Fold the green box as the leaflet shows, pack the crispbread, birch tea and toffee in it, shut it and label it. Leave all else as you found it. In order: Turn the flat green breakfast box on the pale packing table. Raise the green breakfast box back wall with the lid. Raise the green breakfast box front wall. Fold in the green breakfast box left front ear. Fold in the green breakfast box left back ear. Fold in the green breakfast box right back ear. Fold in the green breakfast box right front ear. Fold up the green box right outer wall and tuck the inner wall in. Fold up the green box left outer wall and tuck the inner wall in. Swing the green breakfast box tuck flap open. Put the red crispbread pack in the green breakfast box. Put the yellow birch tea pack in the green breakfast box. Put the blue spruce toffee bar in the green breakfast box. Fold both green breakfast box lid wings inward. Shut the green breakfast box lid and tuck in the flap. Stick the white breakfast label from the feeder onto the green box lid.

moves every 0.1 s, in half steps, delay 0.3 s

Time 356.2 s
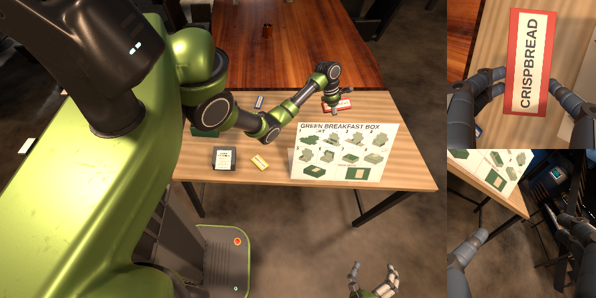C556 R607712267562517577555421473091t500446645i512554647m488554646e497682235 L619691439539582542515540409051t500541645i512474647m488473645e527666384

R531500471511532534500 L527448375489490490500
R531500471511532534500 L518466367489494494500
R531498471511532534500 L507484363488498498500
R532498469511530534500 L499498362488500500500
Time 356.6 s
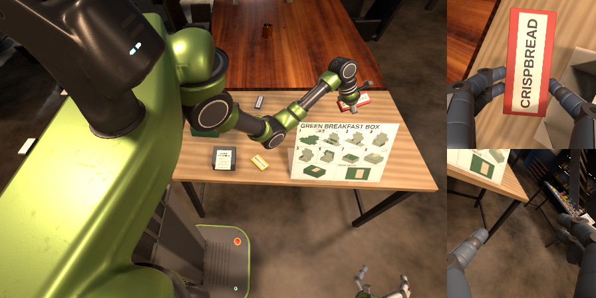C556 R612713262570525567563434460091t500446645i512554647m488554646e499682235 L626678425542579544526536411051t500541645i512474647m488473645e529667379

R531498471511532534500 L489506362489504504500
R531496471511532534500 L480516365491506507500
R531496473511532534500 L470522367490508509500
R531496473511532534500 L461528370492510509500
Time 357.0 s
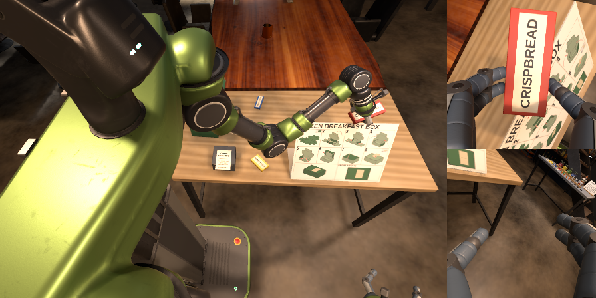C556 R618713257575536556566450444091t500446645i512554647m488554646e503680234 L629674402543581540529530409051t500541645i512474647m488473645e530669371

R531494475509532534500 L452530372492512511500
R529496474509534534500 L446532375494512511500
R529494474507534532500 L437532380494514511500
R527494474507534532500 L432530383496514510500
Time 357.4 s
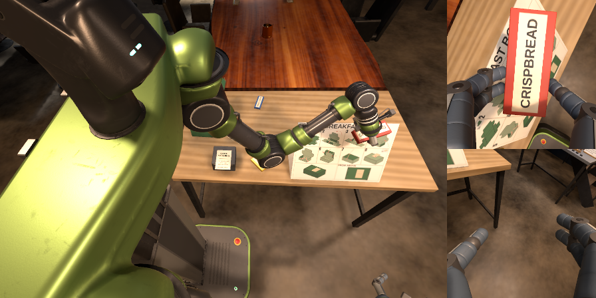C556 R624713251575550543562469427091t500446645i512554647m488554646e509677232 L624679377541585534523526406051t500541645i512474647m488473645e525674360

R527494474507534532500 L425530388496514510500
R524494476507536532500 L421528389494514509500
R524492476505536531500 L417528393494516509500
R522492475505538529500 L412526394492516509500
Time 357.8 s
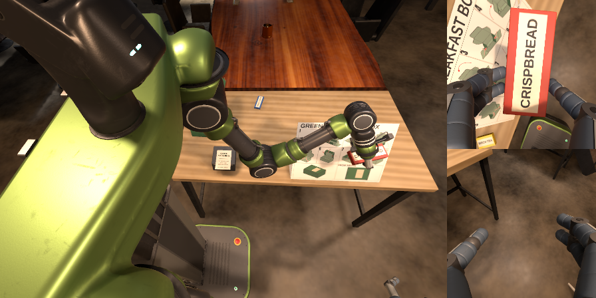C556 R629713247573561532552482417091t500446645i512554647m488554646e512676232 L615684359538588529516525404051t500541645i512474647m488473645e519678354

R522492475503538529500 L410524398492514509500
R518494475506538527500 L407522399490514509500
R518492475504538527500 L403520403489512506500i500516496m500503500
R516492474504540527500 L400518404487512508500
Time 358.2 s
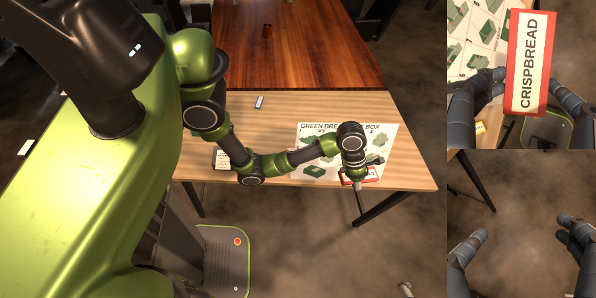C556 R634713242565574518533495406091t500446645i512554647m488554646e518672231 L599689338535591522505522403051t500541645i512474647m488473645e506683348

R516490474504540525500 L395516410487512508500
R513492474504542525500 L393514415486512510500
R513492472504542523500 L388512420486512510500
R511492471504542523500 L387510422484510511500
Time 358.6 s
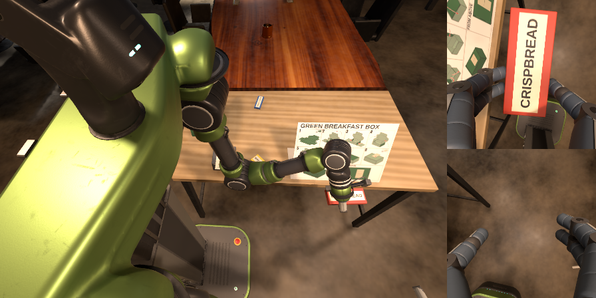C556 R636712238556582508514500401091t500446645i512554647m488554646e522669231 L585692323533593516498517402051t500541645i512474647m488473646e497685347

R509492471505542521500 L389508427484510511500
R509492473505542521500 L397508434486508512500
R507492473505542521500 L428506456490506509500
R507492473505544519500
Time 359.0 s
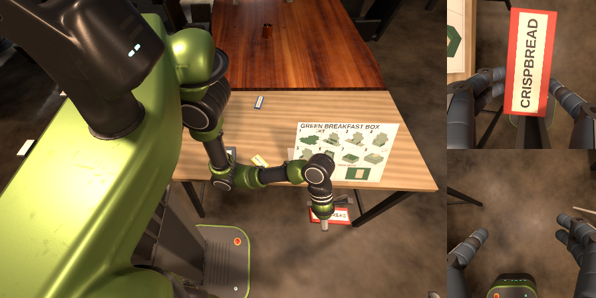C556 R639711232543590497486504401091t500446645i512554647m488554646e528665231 L565695307528596505490508401050t500541645i512474647m488473646e482687349

R505494470505544519500
R505494470507544517500
R503492470508544515500 L498498500
R501492472508544515500
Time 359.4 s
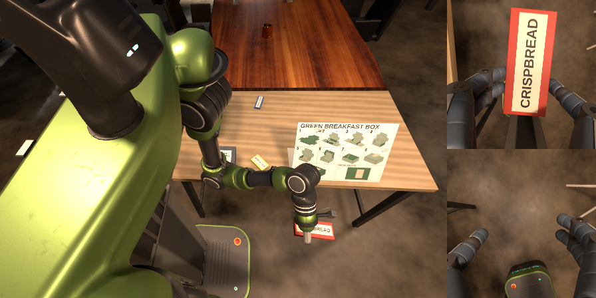C556 R640710228531595492465503406091t500446645i512554647m488554646e531662230 L554696300524597499486503401050t500541645i512474647m488473646e478688351

R499492471508544515500
R501492472508544513500 L498498502
R501494472508544513500
R500494474508540512500
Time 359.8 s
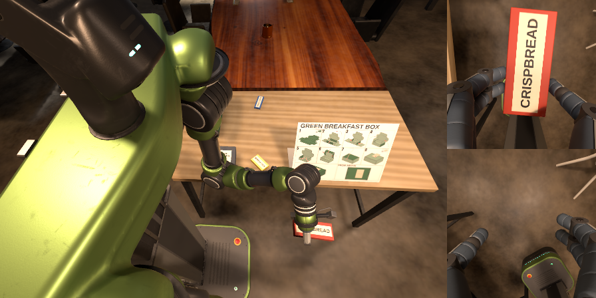C556 R641710222517598490439502421091t500446645i512554647m488554646e535657229 L554696299524597499486502401050t500541645i512474647m488473646e478688351

R501494482505528507500
hold
hold
hold
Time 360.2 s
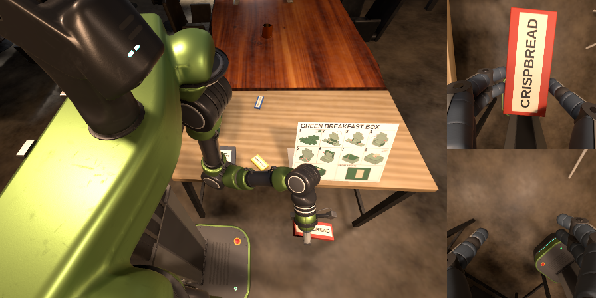C556 R641709217507599491421500438091t500446645i512554647m488554646e538654227 L554696300524597499486502401050t500541645i512474647m488473646e478688351

R496498501500500500500
hold
R498498502
hold
L498500502
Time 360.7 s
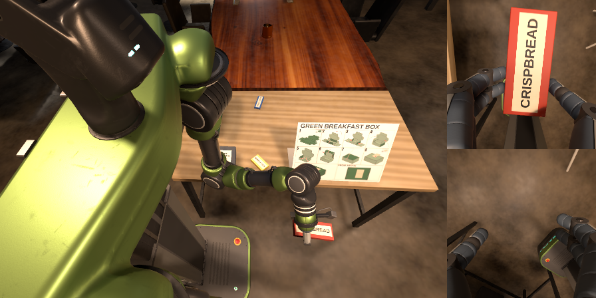C556 R641709217506599492419500442091t500446645i512554647m488554646e538654227 L554696300524597499486502401050t500541645i512474647m488473646e478688351

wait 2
L498500502 B498500500
B493500500
B485500500
B476500500
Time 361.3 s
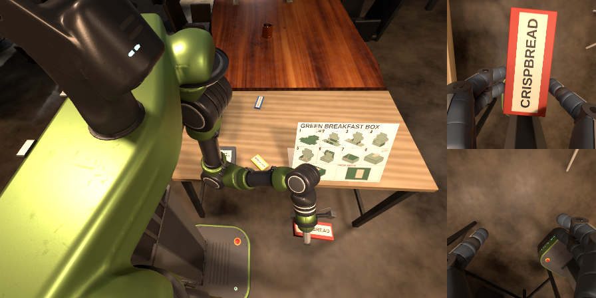C556 R641709217506599492419500441091t500446645i512554647m488554646e538654227 L554696300524597499486502401050t500541645i512474647m488473646e477688351

B468500500
B460499500
B454499500
B448500500
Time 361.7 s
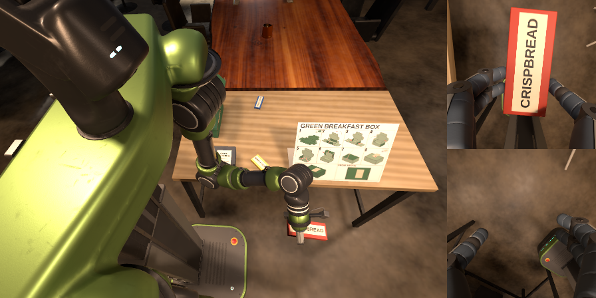C556 R632709218506599492419500441091t500446645i512554647m488554646e528654228 L545696300523597499486502401050t500541645i512474647m488473646e468688352

B443500500
B438499500
B434499500
B431500500
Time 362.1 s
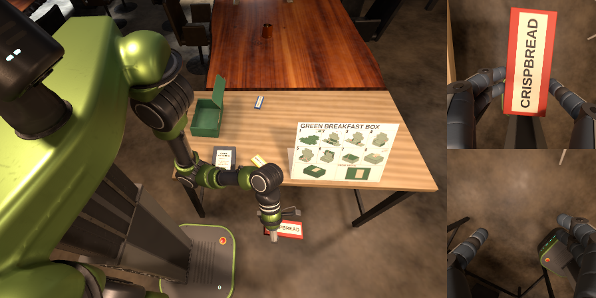C556 R610709219506599492419500442091t500446645i512554647m488554646e507654230 L523696302524597499486502401050t500541645i512474647m488473646e446688354

B429500500
B428499500
B428499500
B429499501
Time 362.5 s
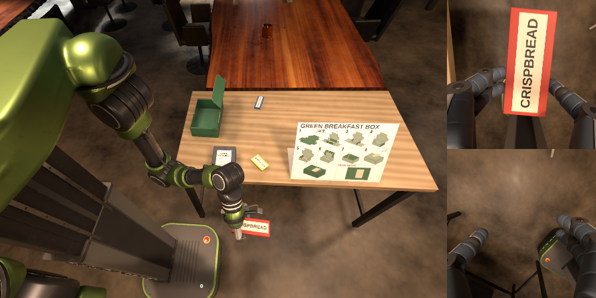C556 R585709221506599492419500441091t500446645i512554647m488554646e485654232 L497696304524597499486502401050t500541645i512474647m488473646e425688356

B430499500
B433499500
B437500500
B442500500
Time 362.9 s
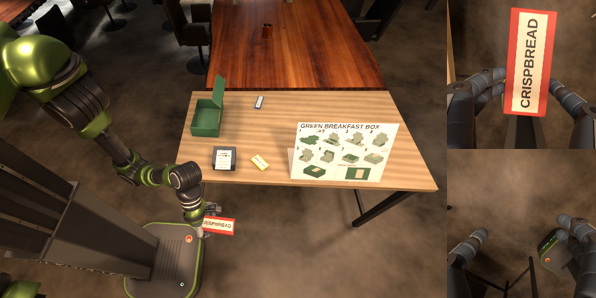C556 R554709224506599492419500441091t500446645i512554647m488554646e455654235 L467696307524597499486502401050t500541645i512474647m488473646e394688358

R500500502 B447500500
B453500500
B459500500
B467499500
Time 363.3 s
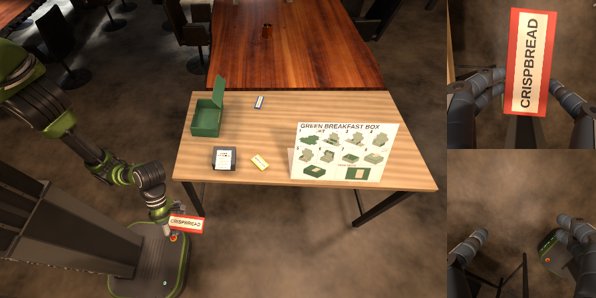C556 R527708226506599492419500441091t500446645i512554647m488554646e428654237 L440696309524597499486502401050t500541645i512474647m488473646e367688360

B474499500
B482500500
B491500500
B498501500
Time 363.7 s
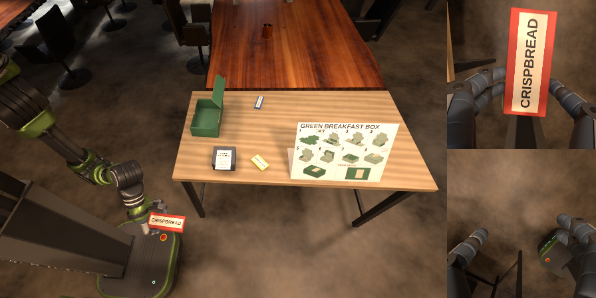C556 R511708228506599492419500441091t500446645i512554647m488554646e410654238 L424696311524597499486502401050t500541645i512474647m488473646e349688362

B501506500
B501513500
B501520501
B500526501
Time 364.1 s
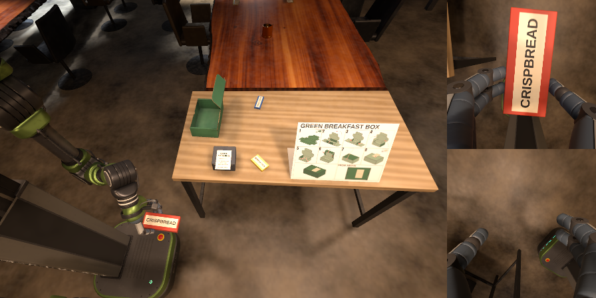C556 R508709229506599492419500441091t500446645i512554647m488554646e405653240 L421696311524597499486503401050t500541645i512474647m488473646e345688363

B500533500
B501539500
B502545501
B502549501
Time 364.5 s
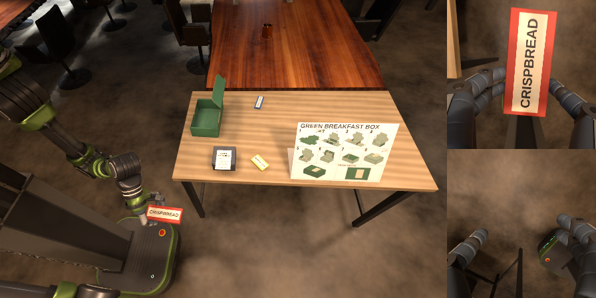C556 R509709238506599492419500441091t500446645i512554647m488554646e406654247 L422696320524597499487503401050t500541645i512474647m488473646e345688370

B502554500
B502559500
B502563501
B502566501
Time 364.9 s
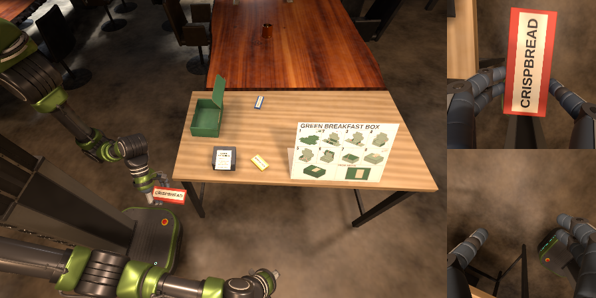C556 R512709257506599492419500441091t500446645i512554647m488554646e409654265 L424696340524597499487503401050t500541645i512474647m488473646e347688388

B502569501
B503571501
B503573501
B503574501
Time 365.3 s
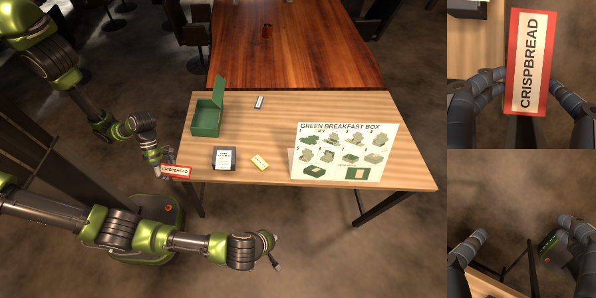C556 R516709289506599492419500441091t500446645i512554647m488554646e413654299 L428696371524597499487502401050t500541645i512474647m488473646e351688422

B502574501
B503573501
B503573500
B503572500
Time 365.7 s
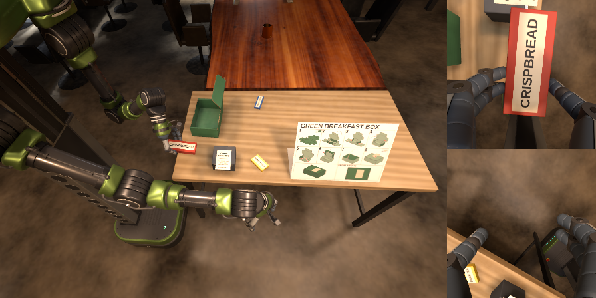C556 R520709321506599492419500441091t500446645i512554647m488554646e417654330 L432696403524597499487502401050t500541645i512474647m488473646e355688453

B502569501
B502566501
B502563501
B502560501
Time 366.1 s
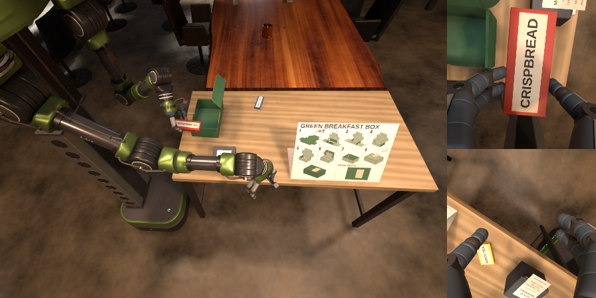C556 R524709352506599492420500441091t500446645i512554647m488554646e421654361 L436696434524597499487502401050t500541645i512474647m488473646e359688484

B502555501
B502550500
B502545500
B501539500
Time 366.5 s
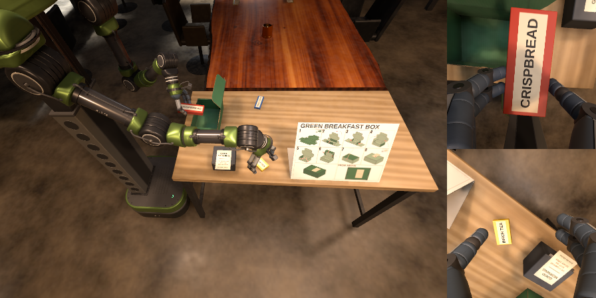C556 R527709378506599492420500440091t500446645i512554647m488554646e424654387 L439696460524597499488502401050t500541645i512474647m488473646e362688510

B501533501
B501527501
B501521500
B500514500
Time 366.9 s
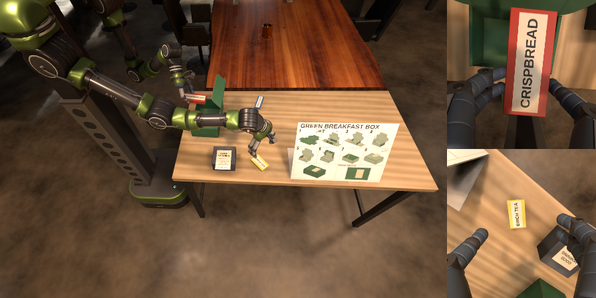C556 R529709395506599491420500440091t500446645i512554647m488554646e426654404 L441696477524597499488502401050t500541645i512474647m488473646e364688527

B500507500
hold
Li500517495
hold
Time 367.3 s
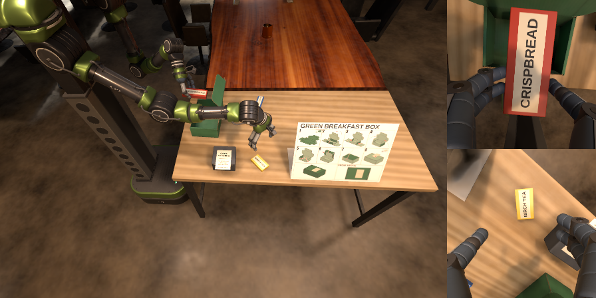C556 R530709402506599491420500440091t500446645i512554647m488554646e427654411 L441696484524597499488502401050t500541645i512474647m488473646e364688533

hold
hold
hold
R498502502 L498504502
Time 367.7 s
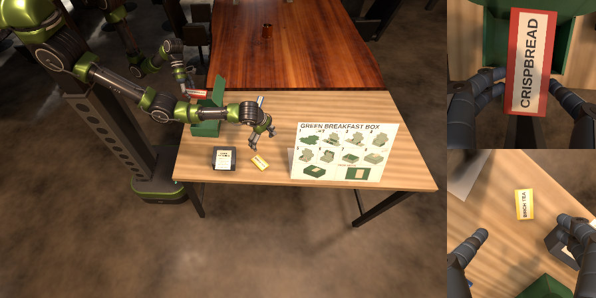C556 R530709401506599492420500440091t500446645i512554647m488554646e427654411 L441696483524597500488503401050t500541645i512474647m488473646e364688533

R498514500e504512501 L498514500e502516498
R496532499e502530500 L498532500e504534499
R496550499e502546500 L498550500e502548498
R498562502e502550500 L498562502e496554501
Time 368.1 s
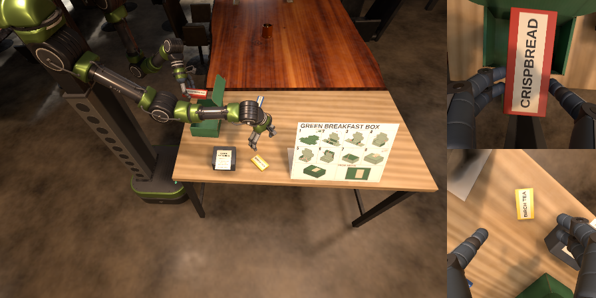C556 R530709402506599492420500440091t500446645i512554647m488554646e427654411 L441697483524597499488502401050t500541645i512474647m488473646e364688533

R498560502e504550501 L498560502e498554502
R498556502e504550501 L498558502e500554500
R498552502e504550501 L498554502e502554498
R498550502e504550501 L498552502e502554498
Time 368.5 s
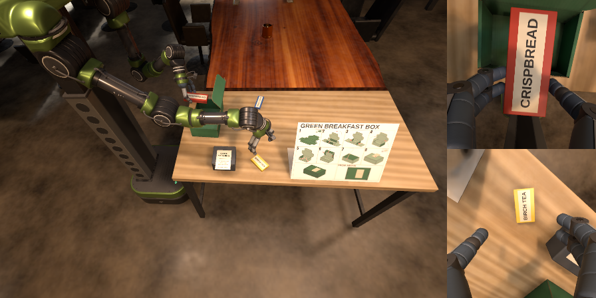C556 R530719401506599492420500440091t500446645i512554647m488554646e427663411 L441707483524597500488502401050t500541645i512474647m488473646e363696534

R498550502e504550501 L498550500e504554499
R498548500e504550501 L498548500e505554497
R498542500e504550499 L498542500e509554495
R498526500e504538499 L498528502e511542496
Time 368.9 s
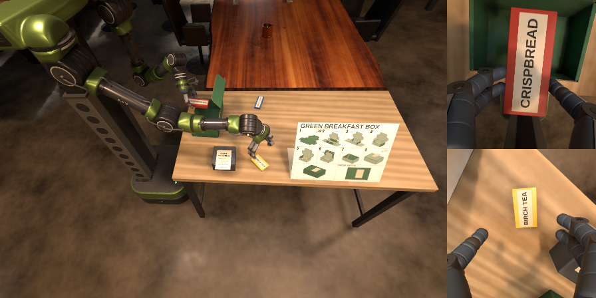C556 R530728402506599492420500440091t500446645i512554647m488554646e427672411 L441716483524597499488502401050t500541645i512474647m488473646e363706534

hold
L498502502
hold
hold
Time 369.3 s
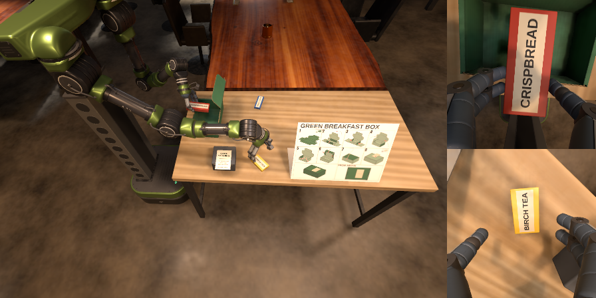C556 R530734401506599492420500440091t500446645i512554647m488554646e427679411 L441722483524597499488502401050t500541645i512474647m488473646e364713533

R496506501t500502500i500499500m500499500 L502502500
R494530499t500506500i500495500m500495500 L523512498498500498500
R490556496500502500500 L544524493496500497500
R487576494t500506500i500495500m500494500 L556538491494500497500
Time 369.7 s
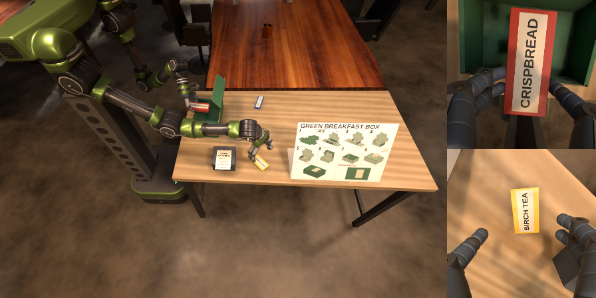C556 R530734401506599492420500440091t500446645i512554647m488554646e427679411 L441722483524597499488502401050t500541645i512474647m488473646e364713533

R487580492t500506500i500495500m500495500 L556550491494500497500
R491568494500502500500t500506500i500495500m500495500 L543562495
R494550497t500506500i500495500m500495500 L527570496
R496528499t500506500i500495500m500495500 L512574500498500498500
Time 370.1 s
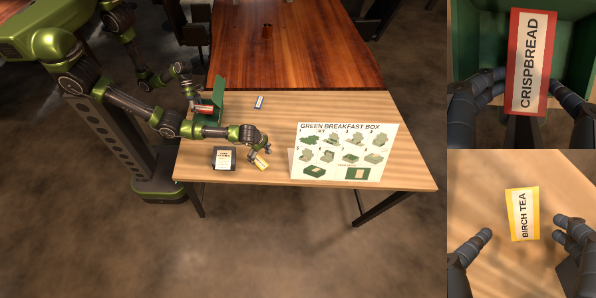C556 R528745400506599492419500441078t500453645i512548646m488547646e426680410 L450727482525597497488500401050t500541645i512474647m488473646e368713532

R496512501t500505500i500495500m500495500 L504574501
Rt500505500i500495500m500495500 L502568502
Rt500505500i500495500m500495500 L502560500
Rt500505500i500495500m500494500 L500546500
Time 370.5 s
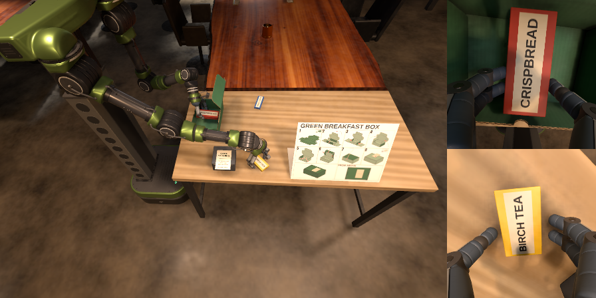C556 R528751400506599492419500442066t500460645i512542646m488544646e427679410 L453740481526597496488499401050t500541645i512474647m488473646e366713533

Rt500505500i500495500m500494501 L500534500
Rt500505500i500495500 L498524500
Rt500504500i500495500 L498520500
Rt500504500i500495500m500499500
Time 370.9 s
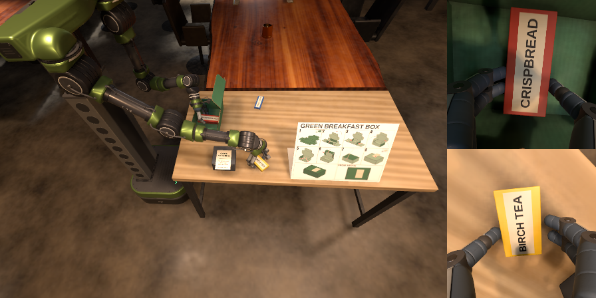C556 R528751400505599492419499442058t500465645i512537646m488543646e427679410 L454748481526597496488499401050t500541645i512474647m488473646e364713534

Ri500497499m500496500 L500508502
Rt500507499i500495499m500493500
Rt500510498i500491499m500489500
Ri500491499
Rt500509497i500488498m500489499 L498506500
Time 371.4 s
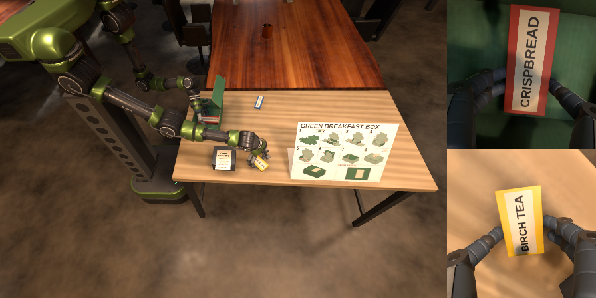C556 R528751400505599491419499441053t500469645i512535647m488543646e427678410 L454750481526596496488500401050t500541645i512474647m488473645e363713534

Rt500510498i500486498m500492500
R498502502i500485498m500494500
R498486502
R498466502
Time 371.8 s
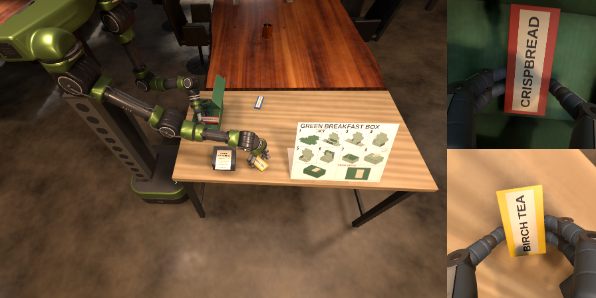C556 R528751400505599491419499442047t500472645i512535647m488537646e427678410 L454750481526596497488500401050t500541645i512474647m488473645e363713534

R500440500
R498426500
R498442502
R496468501
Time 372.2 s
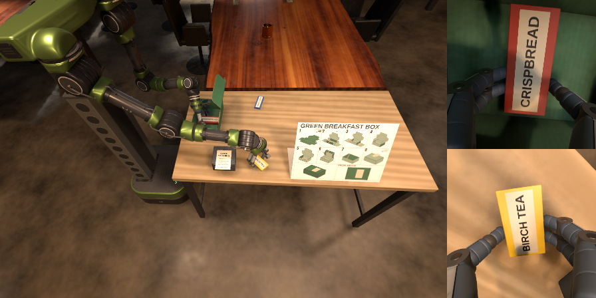C556 R528747400506599492419500442047t500471645i512534647m488536646e426680410 L454750481526597497488500401050t500541645i512474647m488473645e363713534

R498488502
hold
hold
hold
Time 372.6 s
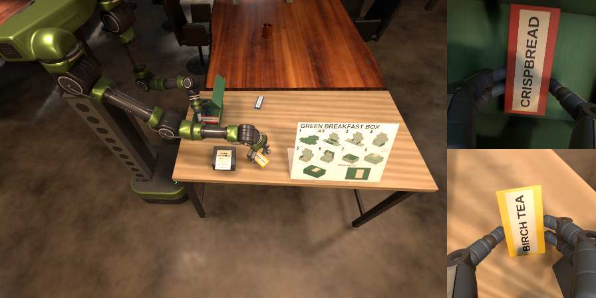C556 R528740400506599492419500442047t500471645i512534647m488536646e425681410 L454750481526596497488500401050t500541645i512474647m488473645e363713534

hold
hold
R500500502
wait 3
R477476504498496498500 Lt500492500i500512497m500502501
R454454509497492495500 Lt500497500i500504499m500501500
R433434513497488493500 Lt500501500i500499500m500499500
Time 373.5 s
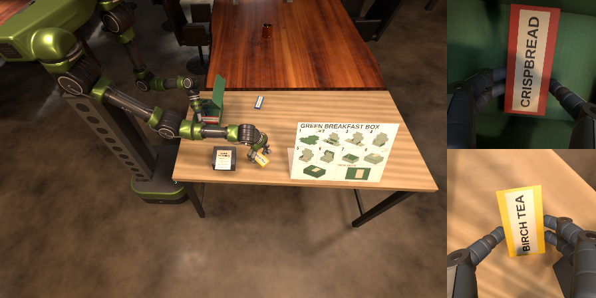C556 R528740400506599492419500442047t500471645i512534647m488536646e425681410 L454750481526596497488500401050t500541645i512474647m488473645e363713534

R423426513495488493500 L498502500t500502500i500498500m500498500
R418422515497486493500 L498482500t500503500i500497500m500496501
R414424516497486495500 L498458502t500503500i500496500m500495501
R412428518497486495500 L498420502t500504500i500487500m500488501
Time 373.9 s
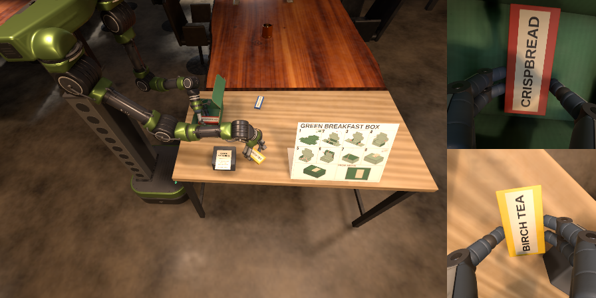C556 R519731402510599490422502437047t500471645i512534647m488536646e416690412 L454751481526596497488500401054t500544645i512473647m488473644e363713534

R408434519499486496500 L491396503t500501500m500490501
R403440522500486498500 L477384504t500498500
R401446522500486498500 L460390510t500495500
R400452526502484500500 L449408528498496500500m500498500
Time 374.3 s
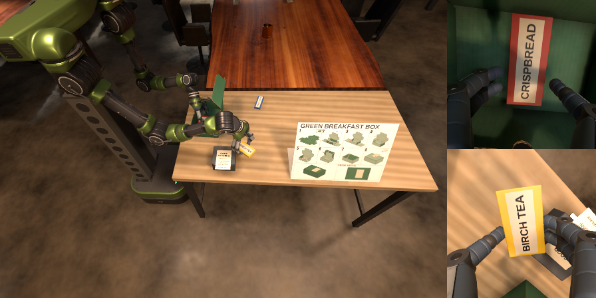C556 R505719405515598489428503431047t500471645i512534647m488536646e406698414 L454740481526596496488499401067t500547645i512463647m488463646e365713533

R398456526502484500500 L447430552498490500500
R398458528502486500500 L476456583494480501500
R396458529502486500500 L510476607492472501500
R397462533502486500500 L538488622492468501500
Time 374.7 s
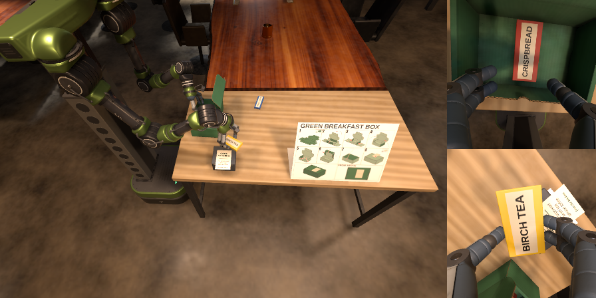C556 R489711409517598492434505425047t500471645i512534647m488536646e396703415 L446724485527596496490498401066t500543645i512459647m488460646e364713534

R400468538502484500500 L550492628492466501500
R405480549500484498500 L552492628492466501500
R409490562496484497500 L554492627490466500500
R418504576494484497500 L558494623490464500500
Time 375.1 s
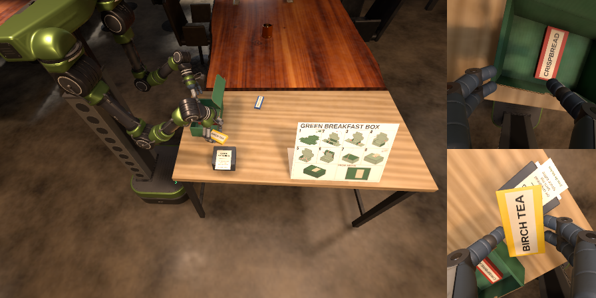C556 R472704414518598494441506420047t500471645i512534647m488536646e387707417 L450720504527596495507493400066t500542645i512459647m488459646e361713534

R429516585493484495500 L567496619488462502500
R440524591492484497500 L579498611485460504500
R449528597492482497500 L589500600483458505500
R461526599496482501500 L598506579483458507500
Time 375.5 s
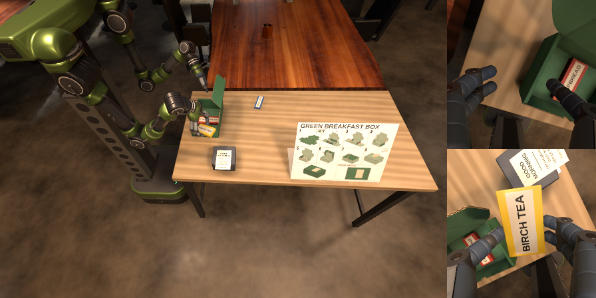C556 R459704424521598493447505415047t500471645i512534647m488536646e379710420 L459719522527596494524487404066t500542645i512459647m488459646e365713533

R469526602497480504500 L606512554485456508500
R475524603501480508500 L614518519488456510500
R480522606502480511500 L619524490492456513500
R484520607504480511500 L622528464496458513500
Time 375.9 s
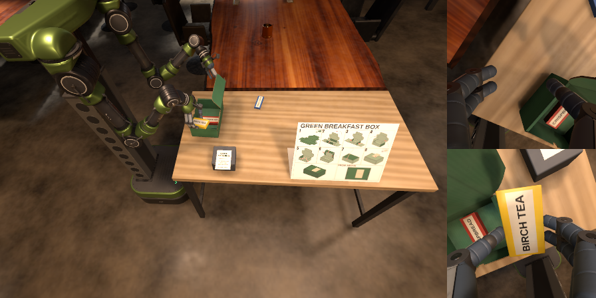C556 R451709442522597491458502409047t500471645i512534647m488536646e367712424 L476720539524596490550479416066t500542645i512459647m488459646e381711538

R486520607504480511500 L622532449496460513500
R484522607504480511500 L623532442498460514500
R484520607504480511500 L622532439498462514500
R485520601504480511500 L620530435500462514500
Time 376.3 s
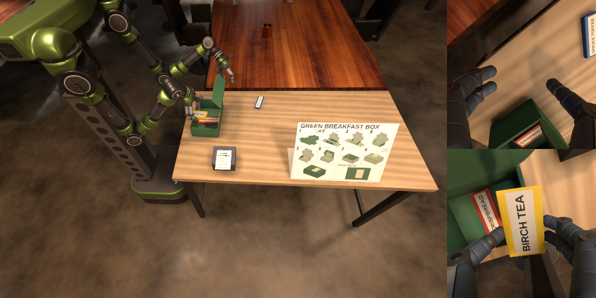C556 R448713461517598494469500405047t500471645i512534647m488536646e368712427 L497725536518598491571481432066t500542645i512459647m488459646e396708539

R487518591504482511500 L619530433500466512500
R490512561 L617528428504468513500
R493506531503494505500 L614526424508472515500
R496500510 L608522423510474516500
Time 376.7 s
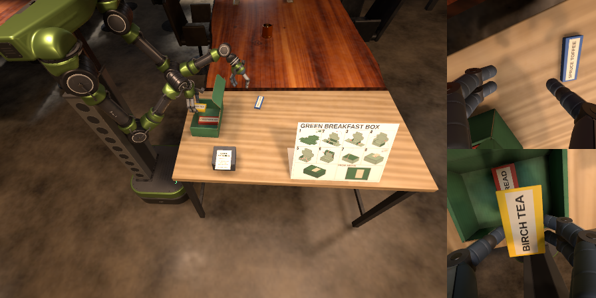C556 R446716478511599498480500402047t500471645i512534647m488536646e372711432 L517731527511599493585487450066t500542645i512459647m488459646e413700536

R498498500502498500500 L598520425510478514500
L566512446507484507500
hold
hold
